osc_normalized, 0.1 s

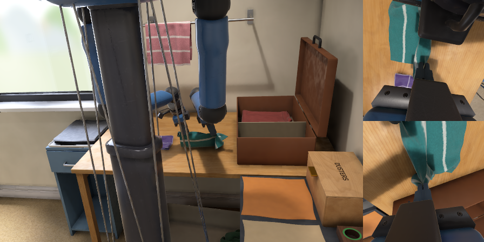R 457 -90 861, 28 -20 -94, 95 21 24, 2. L 424 43 865, 27 -14 -95, -95 -21 -24, 3. Base. Camera -895 -507 1516, 85 37 -38, 37 -93 -8

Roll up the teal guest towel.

[-0.036, -0.008, -0.036, -0.002, 0.020, -0.001, 0.89, -0.035, -0.008, -0.042, -0.006, 0.019, 0.000, 0.89, 0.000, 0.000, 0.000]
